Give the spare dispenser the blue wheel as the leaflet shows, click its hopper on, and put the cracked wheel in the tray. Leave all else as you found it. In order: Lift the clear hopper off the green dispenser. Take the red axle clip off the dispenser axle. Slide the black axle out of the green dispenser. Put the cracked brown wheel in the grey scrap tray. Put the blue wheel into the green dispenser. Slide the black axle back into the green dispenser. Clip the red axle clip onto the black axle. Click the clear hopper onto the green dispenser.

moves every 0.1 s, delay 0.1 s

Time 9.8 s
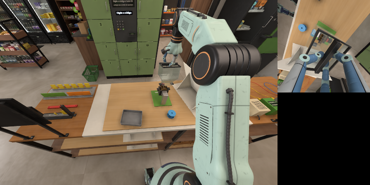C548 R551584391500600500492500600015t500492646i512515647m488515648e553533304 E496548

R449505497
R446517497
R446522496
R445523496
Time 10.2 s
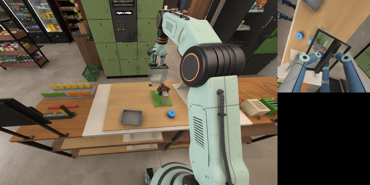C548 R528589389500600500493500600015t500492646i512515647m488515648e544533304 E496548

R444523496
R445523497
R445522496
R445523496
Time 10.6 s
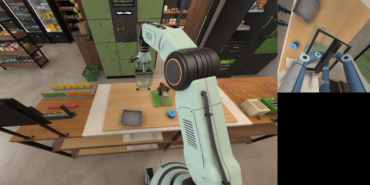C548 R507598388501600500493500600015t500492646i512515647m488515648e537536305 E496548

R444523496
R445523497
R446523497
R449525497
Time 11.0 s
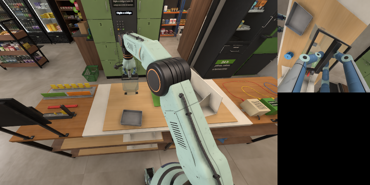C548 R480609386501600500493500600015t500492646i512515647m488515648e521547309 E496548

R462531497
R477536498
R490537500
R497535500
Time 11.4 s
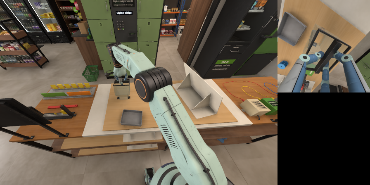C548 R469622385501600500493500600015t500492646i512515647m488515648e515554311 E496548

R500528500
R501520500
R501510500
hold
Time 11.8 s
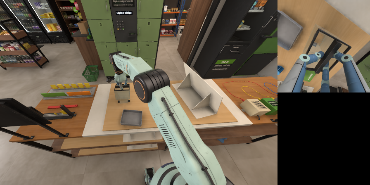C548 R468634385500600500493500600015t500492646i512515647m488515648e514557312 E496548

hold
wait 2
Rt500495497i512507500m488507500
Rt500488497i509505498m490505498
Rt500488497i510505498m490504498
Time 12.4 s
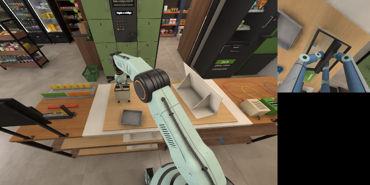C548 R468634385500600500493500600017t500492645i513516647m487516647e514557312 E496548

Rt500485499i512506499m488506499
R500501500t500487502i515506501m486506501
Rt500494504i510504502m490504502
Rt500501503
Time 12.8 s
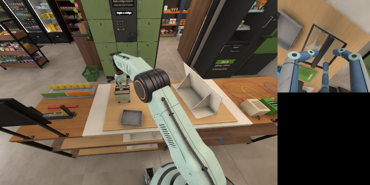C548 R468634385500600500493500600049t500474643i528523646m472523646e514557312 E496548

Rt500506502
Rt500504500
Rt500501500
hold
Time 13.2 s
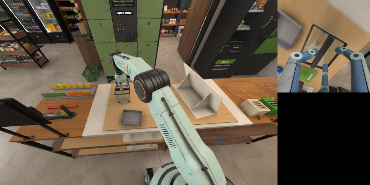C548 R468634385500600500493500600055t500476647i533525647m467525648e514557312 E496548

hold
R500499497
R500499493
R501497492
R501495492
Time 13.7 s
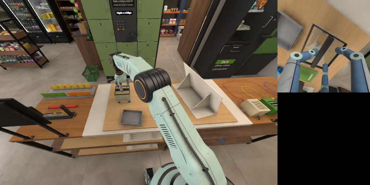C548 R468634383500600500492500600056t500475647i533525647m467525648e515554310 E496548

R500490495
R500487498t500499500i500499500m500499500
R500490499i501497500m499498500
Ri502497499m498497499
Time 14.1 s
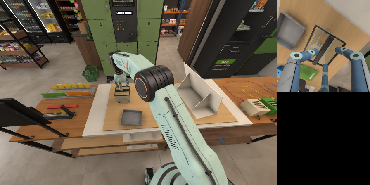C548 R469630381500600500492500600056t500475647i533525647m467525648e515551309 E496548

R500500500t500499500i502497499m498497499
hold
R500497500i501499500
R502485500
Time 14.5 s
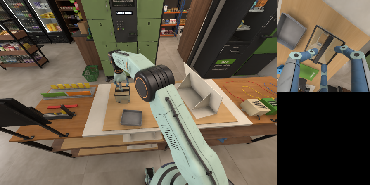C548 R469628381500600500493500600056t500474647i535521647m465521647e515551309 E496548

R507474501501500500500
R527477502504500500500
R547487504507500500500
R559496504509500501500
